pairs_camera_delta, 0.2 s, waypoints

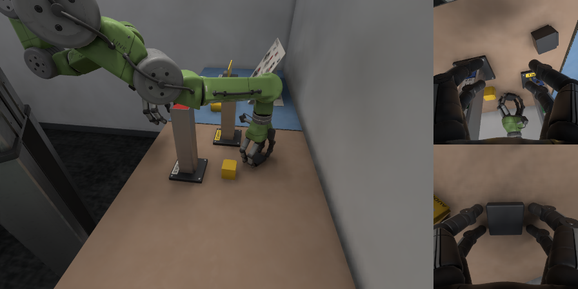R 141 44 729, 1 80 60, 75 -40 53, 64, tips 18 -40 147, 18 40 147, -18 40 146, -18 -40 147. L -179 -106 725, 32 79 52, 38 -61 69, 64, tips 18 40 147, 18 -40 147, -18 -40 146, -18 40 147. Base. Camera 492, -1 -80 -60

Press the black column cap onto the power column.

R: position x=+1 y=+2 z=+1 grip=-28 thumb thumb_x=+0 thumb_y=+12 thumb_z=+0 index index_x=+0 index_y=-12 index_z=+0 middle middle_x=+0 middle_y=-12 middle_z=+0 ring ring_x=+0 ring_y=+12 ring_z=+0 | L: position x=+0 y=+0 z=+0 grip=+1 thumb thumb_x=+0 thumb_y=+1 thumb_z=+0 index index_x=+0 index_y=+0 index_z=+0 middle middle_x=+0 middle_y=+0 middle_z=+0 ring ring_x=+0 ring_y=+0 ring_z=+0 | base forward=+0 left=+0 turn_left=+0.0
